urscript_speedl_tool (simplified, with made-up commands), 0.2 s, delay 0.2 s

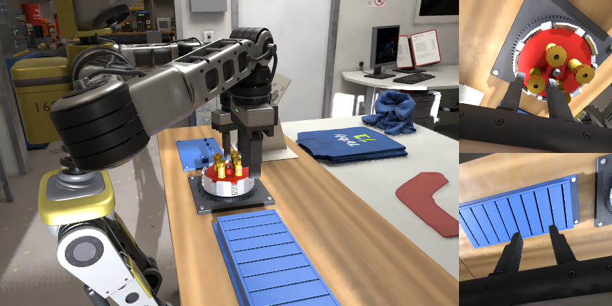R 34 266 597, 0 100 1, -23 -1 97, 40. L 7 363 902, 0 100 0, -85 0 -53, 33. Base. Camera 468, -1 37 93, 100 2 0

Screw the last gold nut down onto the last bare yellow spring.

right: speedl(in_tool([0.000, 0.000, 0.000, 0.00, 0.00, 0.00]), a=5)
right: rq_move(161)
left: speedl(in_tool([0.000, 0.000, 0.000, 0.00, 0.00, -2.11]), a=5)
left: rq_move(178)
set_base([0.000, 0.000, 0.00])
